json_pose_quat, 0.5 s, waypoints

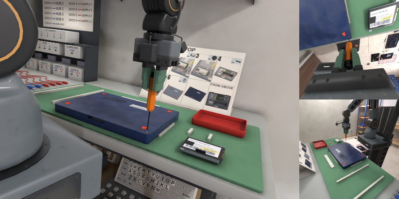R 379 -37 163, 0 0 -100, 14 -99 0, 18. Base. Camera -5 -317 257, 77 57 -27, 62 -78 12
{"arm": {"position": [0.379, -0.037, 0.163], "rotation": [0.001, 0.998, 0.071, 0.001], "gripper": 0.018}, "base": [0.000, 0.000, 0.000]}

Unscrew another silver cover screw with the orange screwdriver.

{"arm": {"position": [0.378, -0.036, 0.158], "rotation": [0.000, 0.910, 0.416, 0.001], "gripper": 0.008}}
